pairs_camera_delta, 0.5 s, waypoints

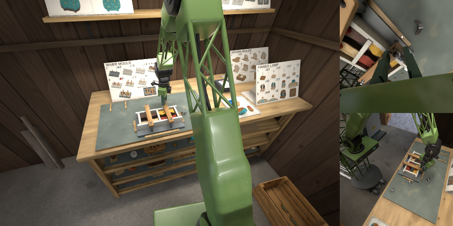R -37 -69 954, 0 74 67, 25 -65 72, 35. Base. Camera 1534, 0 -74 -67

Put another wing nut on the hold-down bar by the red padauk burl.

position x=-1 y=-30 z=-27 rotation rx=-0.1 ry=+0.0 rz=+0.0 | base forward=+0 left=+0 turn_left=+0.0
